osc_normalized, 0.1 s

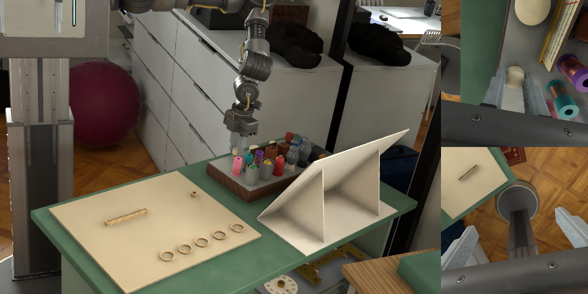R 383 -53 509, 0 0 -100, 0 -100 0, 110. L 247 572 79, 0 0 -100, 94 34 0, 25. Base. Camera 1734 -133 925, -82 36 -46, 34 93 12

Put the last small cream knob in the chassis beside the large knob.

[0.000, 0.000, 0.000, 0.000, 0.000, 0.000, -1.00, -0.004, -0.004, -0.014, 0.000, 0.000, 0.000, 1.00, 0.000, 0.000, 0.000]
